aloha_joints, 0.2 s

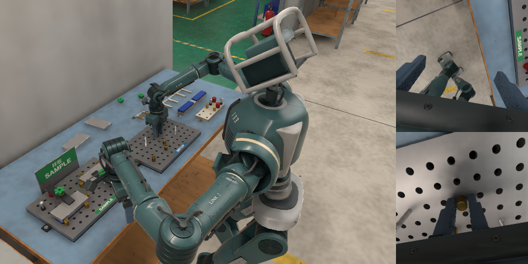R joints 92 36 -111 86 -87 71 -118, 511 -196 39, -1 0 -100, -22 -98 1, 21. L joints 118 77 -110 117 99 -94 86, 373 349 195, 0 0 -100, 72 -70 0, 110. Torso joints 386. Base. Camera -1 888 941, 23 -77 -60, -95 -31 5
[2.063, 1.339, -1.913, 2.049, 1.735, -1.645, 1.496, 1.00, 1.609, 0.632, -1.930, 1.503, -1.512, 1.244, -2.066, 0.19, 0.386, 0.000, 0.000, 0.000]

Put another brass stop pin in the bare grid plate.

[2.063, 1.339, -1.913, 2.050, 1.735, -1.645, 1.496, 1.00, 1.632, 0.645, -1.921, 1.524, -1.502, 1.268, -2.058, 0.25, 0.386, 0.000, 0.000, 0.000]
